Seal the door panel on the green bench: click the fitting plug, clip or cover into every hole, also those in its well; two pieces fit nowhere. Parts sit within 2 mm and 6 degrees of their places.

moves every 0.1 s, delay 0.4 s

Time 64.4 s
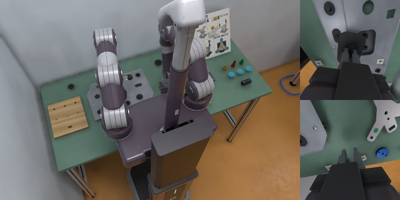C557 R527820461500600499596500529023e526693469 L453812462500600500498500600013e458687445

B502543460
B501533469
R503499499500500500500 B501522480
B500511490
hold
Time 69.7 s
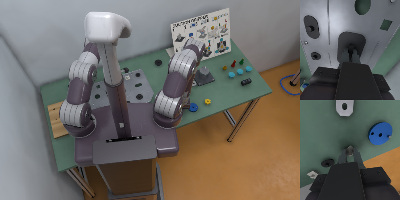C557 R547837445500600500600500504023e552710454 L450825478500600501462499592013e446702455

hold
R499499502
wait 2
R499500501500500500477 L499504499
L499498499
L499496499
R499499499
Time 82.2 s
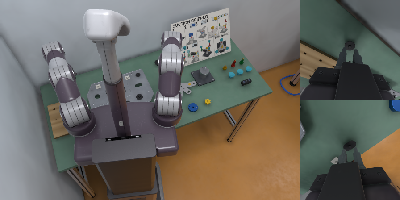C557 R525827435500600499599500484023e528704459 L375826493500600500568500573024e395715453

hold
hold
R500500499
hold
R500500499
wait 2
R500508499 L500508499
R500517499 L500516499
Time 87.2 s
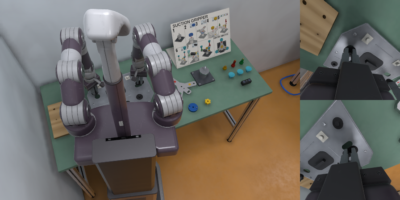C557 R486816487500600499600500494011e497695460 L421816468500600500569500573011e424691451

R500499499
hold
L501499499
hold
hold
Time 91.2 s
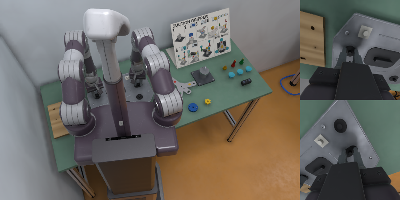C557 R485824488500600499600500495023e496703462 L423824468499600499591501541023e425698453

R518470489 L493463489
R527468483 L489456485
R534469478 L486453481
R538469477 L484451479
R539470476 L483451479
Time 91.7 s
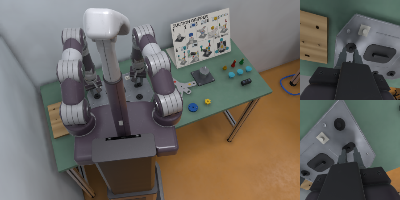C557 R487818487500600500600500495023e497697461 L422816467500600499591500541023e424692451

R536472478 L484455481499500500500
R531477480 L487462483
R524484484 L490472486
R517491489 L492481490
R511497494 L494489493
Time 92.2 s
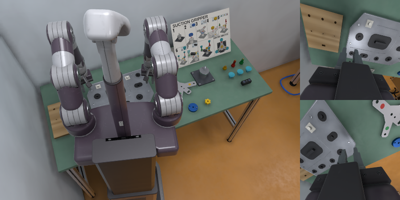C557 R505801476499600500600501495023e509680454 L414791457500600500591500541023e420670436

R506499497 L497495496499501500500
R503499498500500499500 L498498498
hold
hold
hold
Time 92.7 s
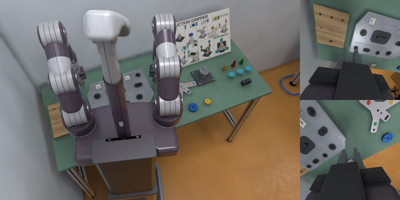C557 R514796470499600500600501495023e517672449 L409780452500600499591500541023e418660424

hold
hold
hold
hold
hold
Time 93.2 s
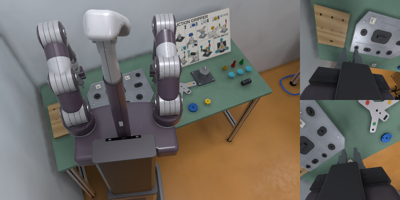C557 R514796470500600500600500495023e517672448 L409780451500600499592501540023e418660423

hold
hold
hold
hold
hold
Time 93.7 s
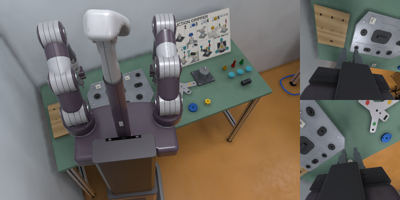C557 R514796470500600500600500495023e517672448 L409780452500600499592501540023e418660423

done
